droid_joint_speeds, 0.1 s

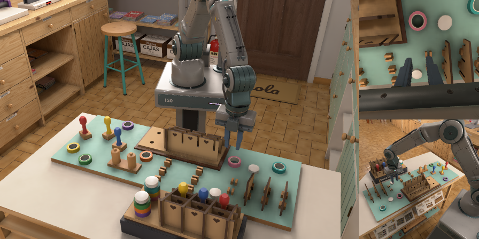R joints -23 34 -2 93 1 53 34, 566 203 945, 0 0 -100, 23 97 0, 24. Torso joints 506. Base. Camera 1424 162 1592, -83 -12 -55, -14 99 0

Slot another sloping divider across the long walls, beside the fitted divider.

[-0.16, 0.53, 0.02, -0.75, 0.00, 0.21, 0.19, 0.78, 0.000, 0.000, 0.000, 0.00]
